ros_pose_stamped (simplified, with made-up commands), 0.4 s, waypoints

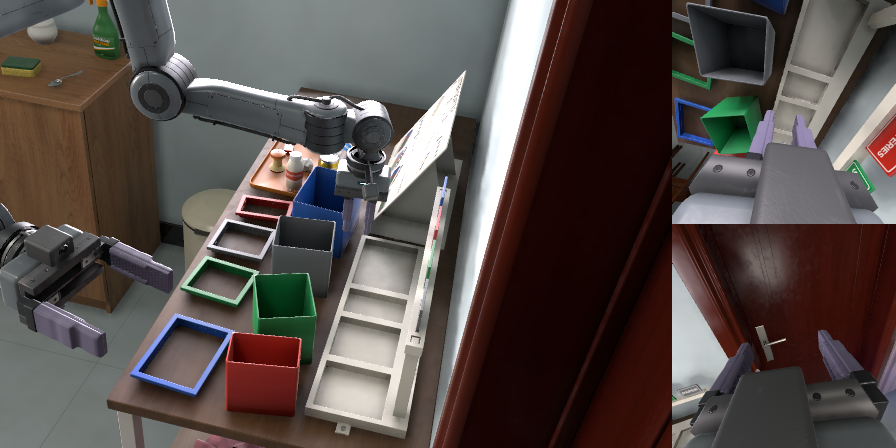R 438 -246 1287, 100 0 -4, 0 -100 0, 94. L 437 378 997, 0 0 -100, 94 33 0, 29. Base. Camera 815 -651 1797, -30 75 -59, 90 44 9
right_pose: {position: {x: 0.4381, y: -0.2459, z: 1.2865}, orientation: {x: -0.720, y: 0.000, z: -0.694, w: 0.002}}
right_gripper: {position: 0.0940}
left_pose: {position: {x: 0.4371, y: 0.3785, z: 0.9973}, orientation: {x: -0.580, y: -0.815, z: 0.002, w: 0.000}}
left_gripper: {position: 0.0286}
base: {forward: 0.0000, left: 0.0000, turn_left: 0.000}

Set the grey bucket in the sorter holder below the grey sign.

right_pose: {position: {x: 0.4380, y: -0.2461, z: 1.2865}, orientation: {x: -0.720, y: 0.001, z: -0.694, w: 0.002}}
left_pose: {position: {x: 0.3716, y: 0.4294, z: 0.9463}, orientation: {x: -0.565, y: -0.825, z: -0.001, w: 0.000}}
base: {forward: -0.0001, left: 0.0001, turn_left: 0.000}
